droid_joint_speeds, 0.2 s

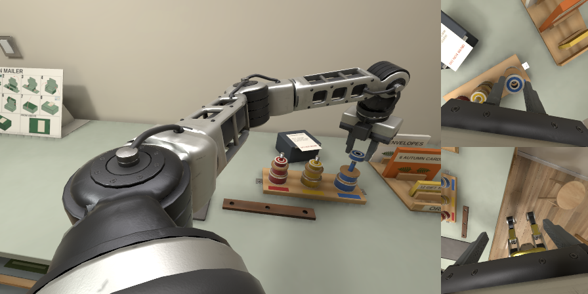R joints 129 6 -92 70 -53 105 -112, 398 14 381, 0 0 -100, 0 -100 0, 110. L joints 87 47 -77 67 -104 87 35, 592 371 144, 24 7 -97, 30 -96 0, 37. Torso joints 360. Base. Head 69 33. Camera 72 83 454, 31 78 -54, 93 -36 0

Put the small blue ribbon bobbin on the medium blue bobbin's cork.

[0.00, 0.00, 0.00, 0.01, 0.00, 0.00, 0.00, 0.00, -0.08, 0.01, -0.01, 0.02, -0.02, -0.09, 0.02, 0.72, 0.000, 0.000, 0.000, 0.00, 0.00, 0.00]
